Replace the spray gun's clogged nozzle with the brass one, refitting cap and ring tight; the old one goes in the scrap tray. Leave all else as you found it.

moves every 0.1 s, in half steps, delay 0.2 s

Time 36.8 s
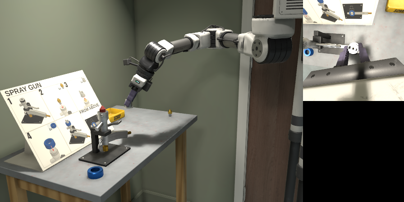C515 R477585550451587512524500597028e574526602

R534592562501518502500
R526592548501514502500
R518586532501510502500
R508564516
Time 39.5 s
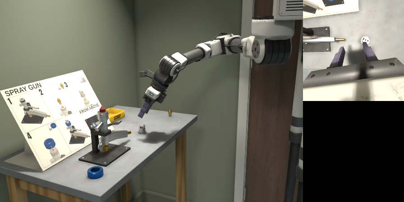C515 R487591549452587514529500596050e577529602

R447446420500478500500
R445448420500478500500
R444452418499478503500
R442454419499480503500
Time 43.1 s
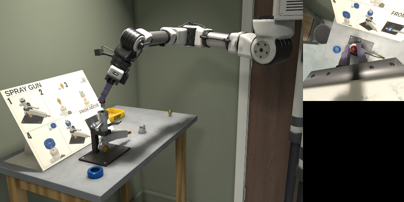C515 R455565511449586498497500600020e542519583

R505516607499514498500
R502524610499516498500
R499528611501516497500
R499530611502518499500
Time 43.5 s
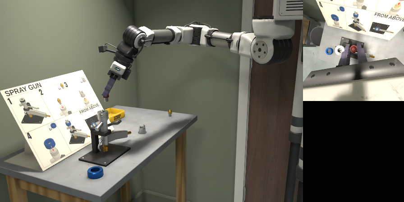C515 R456567530450587502504501600020e553521591

R496534610502520499500
R494536611500520500500
R492536610499520498500
R489536609500522500500
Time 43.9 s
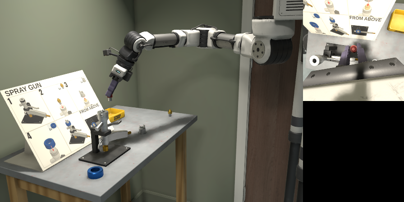C515 R456573553451587509517500598020e561524596

R487538607502522499500
R486542607503522501500
R483542604501520502500
R483544604501520502500
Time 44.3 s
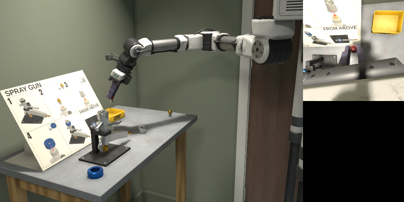C515 R454581576454587516532500595020e565529598

R479548604501518502500
R477552600501518502500
R475558594503516501500
R474562586503514501500
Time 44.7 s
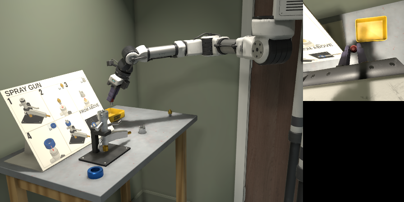C515 R450591597456587522545500589020e564534598

R478566568503510503500
R484564544501508504500
R493554522
R496542506500502500500
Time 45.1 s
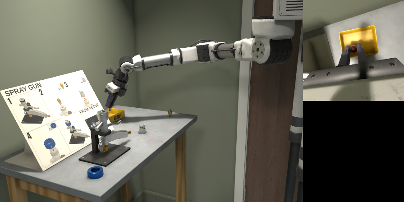C515 R446604613457586527553500585020e560542594

R499528498
R499516498500500500518
R500506500
hold
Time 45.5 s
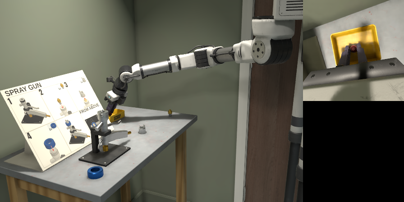C515 R445612615457586528554500584020e558545593

hold
hold
hold
hold
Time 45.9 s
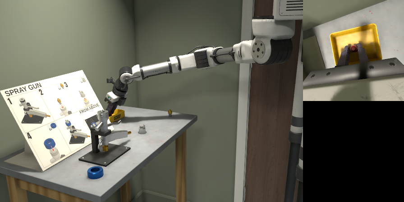C515 R445612615457586528554500584037e558545593

hold
R509484495
R520468490
R535460491500502500500
R550464492500504500500
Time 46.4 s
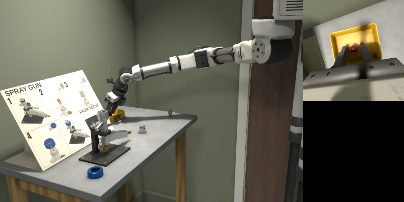C515 R446611614457586528554500584038e561543595

R573474496499508498500
R592482502497510499508
R605488506497514499500
R607492507497516499500
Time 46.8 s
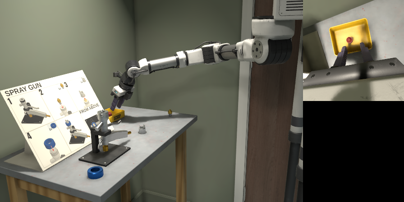C515 R458604613458586529557500582038e574540601

R607498507499516498500e588486519
R608500509499516498500
R608500509499518498500
R608502509499518498500
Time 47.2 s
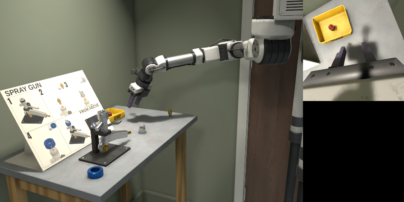C515 R480602614462586533566500575046e593538605

R609504511499516498500
R607506512499514498500
R602506511499512498500
R593506510500510500500
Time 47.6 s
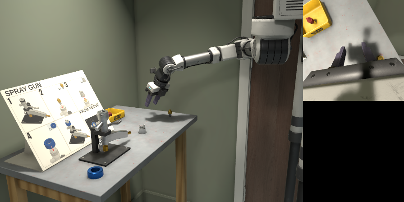C515 R502602616466587537574500567046e613537605

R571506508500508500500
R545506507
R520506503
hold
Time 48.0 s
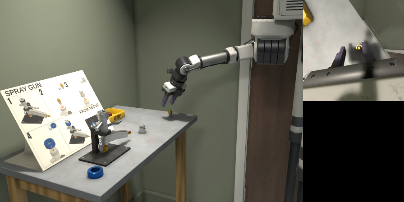C515 R520603618469586540578500562046e627537602

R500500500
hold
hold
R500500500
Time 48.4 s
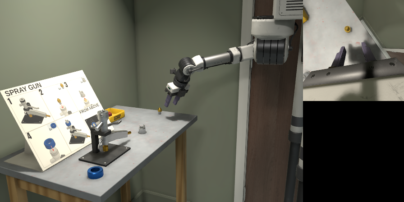C515 R521604618469587539579500562046e627537601

R495500504
R485502512
R467502527
R450502542501498502500
R445506546503498503500
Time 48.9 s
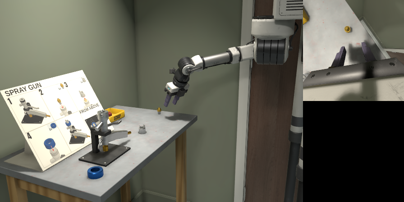C515 R519604620469587539579500562046e624538602

R454518538
R470530528503498501500
R482540520
R490538512
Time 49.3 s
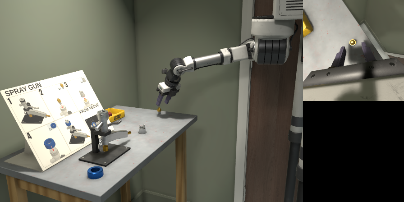C515 R509607628468586540578500563046e616540604

R494526507
R497512503
hold
R500502500
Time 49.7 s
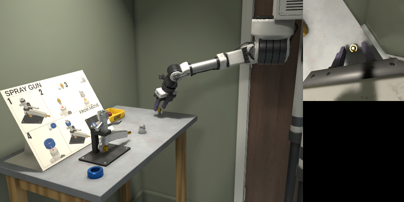C515 R507613631468586540578500563046e614543604

hold
hold
R500500500500500500460
R500500500500500500460
R500500500500500500460
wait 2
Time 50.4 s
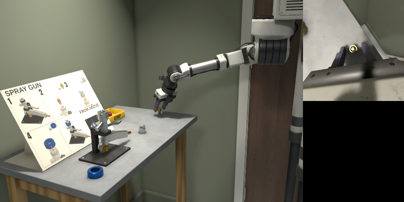C515 R507614631468585541577499563046e614544603

R500500500500500500465
hold
hold
hold
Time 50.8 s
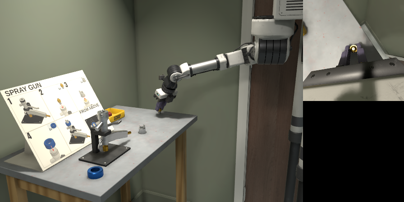C515 R507614631468585541577499563019e614544603

hold
R500486500e499484503
R499468496
R493450486500496500500
R487440471497492499500
R478434446497488497500
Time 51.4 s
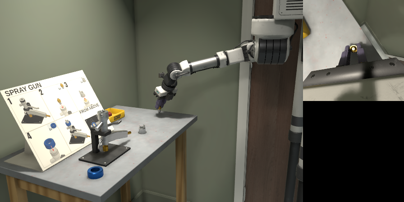C515 R507608630467585540577500564019e614540604

R468434425499486496500
R463440411499482496500
R459446406499480496500
R460452404497478497500
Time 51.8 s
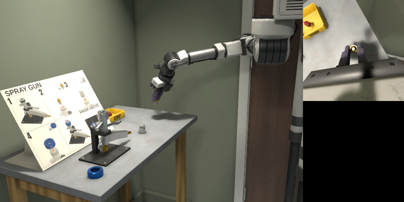C515 R501595616465587536570499571019e610532605

R458454403497476497500
R458458403499474496500
R456462399499474496500
R457464396497472499500
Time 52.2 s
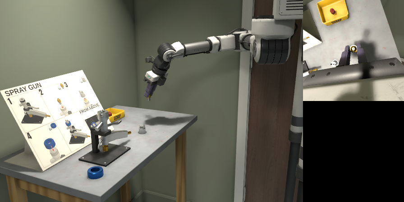C515 R492585596462588528557498582019e600527606

R457464396498472501500
R457468396498472501500
R455470397500472500500
R455472397500472500500
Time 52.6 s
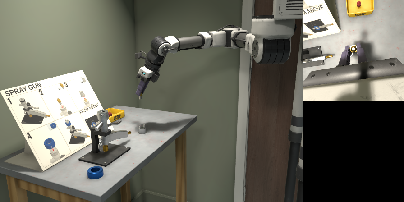C515 R483578574458588520540499592019e587524605

R457474396500472500500
R457474395499474503500
R455476395499474503500
R455478395500474504500
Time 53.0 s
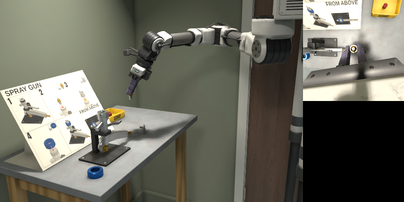C515 R474572553455588511521499598019e572521601

R455482395501476504500
R457484395501478504500
R457486395501480504500
R457488396500482504500
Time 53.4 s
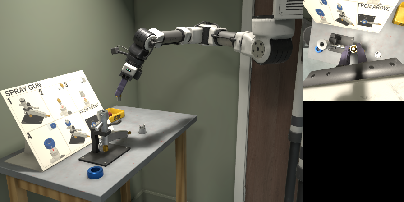C515 R464568531451587504504498600019e556519593

R460490404500486504500
R468496426501490502500
R480500452501494502500
R492500477
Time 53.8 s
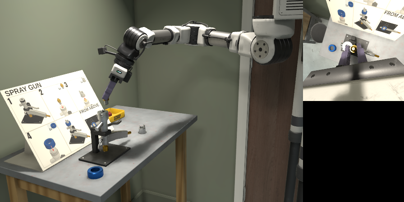C515 R456566512450586499494498600019e542518583

hold
hold
hold
R500510500
R499520498
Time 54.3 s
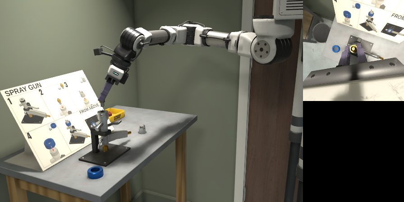C515 R455566509449586498493498600019e540518581

R499526498
R500524500
R500524500
R500524500
